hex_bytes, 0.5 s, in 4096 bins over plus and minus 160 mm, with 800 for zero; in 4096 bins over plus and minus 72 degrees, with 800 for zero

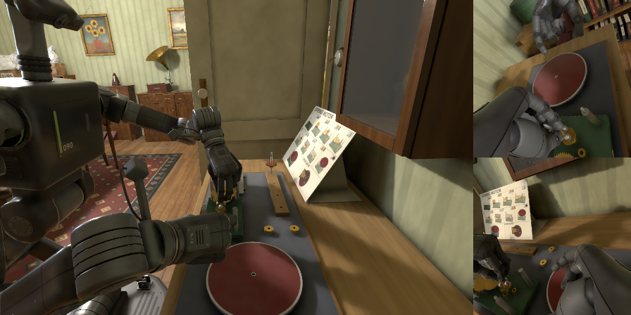R -65 285 386, -10 57 82, 99 0 12, 47, tips 15 4 124, 16 89 125, 6 44 74, -10 40 66, -22 39 60. L -52 319 557, 0 100 -2, -49 2 87, 0, tips 16 -41 123, 24 -53 125, 7 -53 125, -10 -43 56, -22 -41 51. Base. Camera 431, -1 35 94, 100 3 0

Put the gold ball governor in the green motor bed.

80080080080080080083D8008008008008008008008008008008008008008008007F480483185E7AC801FEF800800800800800800800800800800800800800800800800800800
